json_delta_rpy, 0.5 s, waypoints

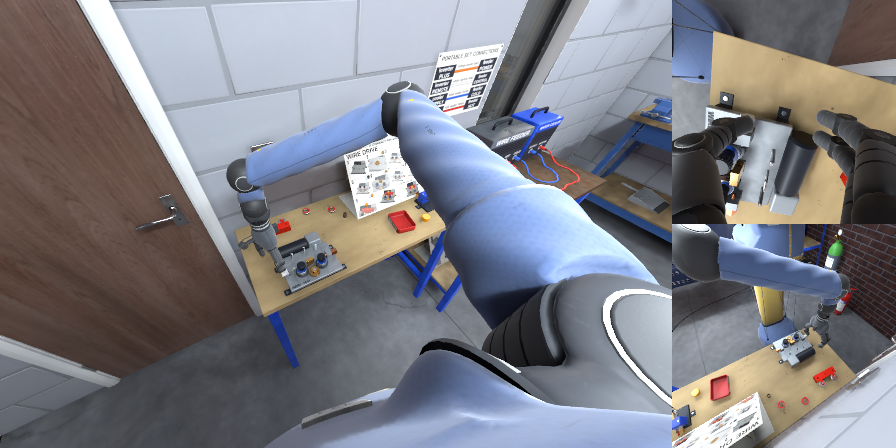R 701 -61 80, 0 -1 -100, 97 24 -1, 81, tips 0 -52 174, 15 52 177, -15 52 177. Base. Camera 130 -40 807, 62 -31 -72, -44 -90 0

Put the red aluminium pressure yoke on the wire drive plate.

{"arm": {"position": {"x": 111.8, "y": -32.1, "z": 11.3}, "rotation": {"roll": 0.5, "pitch": 0.3, "yaw": 41.3}, "grip": 0.96, "thumb": {"thumb_x": 0.0, "thumb_y": -33.0, "thumb_z": 2.6}, "index": {"index_x": 0.0, "index_y": 32.1, "index_z": 1.3}, "middle": {"middle_x": 0.0, "middle_y": 31.2, "middle_z": 1.3}}, "base": {"forward": 0.0, "left": -0.1, "turn_left": 0.0}}
